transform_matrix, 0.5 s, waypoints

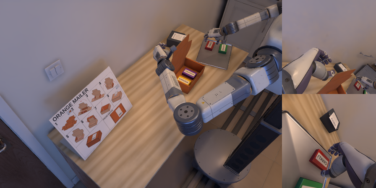R 490 -392 62, 9 -36 -93, 97 24 0, 71, tips 15 4 125, 21 90 125, 4 90 125, -13 90 121, -28 92 108. L 544 146 311, 5 -92 -39, -99 1 -13, 29, tips 15 -25 125, 21 -69 125, 4 -69 125, -13 -70 122, -27 -72 109. Base. Camera 52 971 1103, 40 -48 -78, -77 -64 0
right matrix: -0.218 0.972 0.090 0.490 0.902 0.235 -0.361 -0.392 -0.372 0.002 -0.928 0.062; gripper: 0.071; thumb: 0.015 0.004 0.125; index: 0.021 0.090 0.125; middle: 0.004 0.090 0.125; ring: -0.013 0.090 0.121; little: -0.028 0.092 0.108
left matrix: -0.123 -0.991 0.045 0.544 -0.394 0.007 -0.919 0.146 0.911 -0.131 -0.391 0.311; gripper: 0.029; thumb: 0.015 -0.025 0.125; index: 0.021 -0.069 0.125; middle: 0.004 -0.069 0.125; ring: -0.013 -0.070 0.122; little: -0.027 -0.072 0.109
base: 0.000 0.000 0.000

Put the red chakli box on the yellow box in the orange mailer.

right matrix: -0.211 0.974 0.086 0.490 0.904 0.228 -0.362 -0.392 -0.372 0.001 -0.928 0.025; gripper: 0.065; thumb: 0.015 0.009 0.125; index: 0.021 0.084 0.125; middle: 0.004 0.085 0.125; ring: -0.013 0.085 0.122; little: -0.028 0.087 0.109
left matrix: -0.123 -0.991 0.045 0.544 -0.393 0.007 -0.919 0.146 0.911 -0.131 -0.391 0.312; middle: 0.004 -0.068 0.125
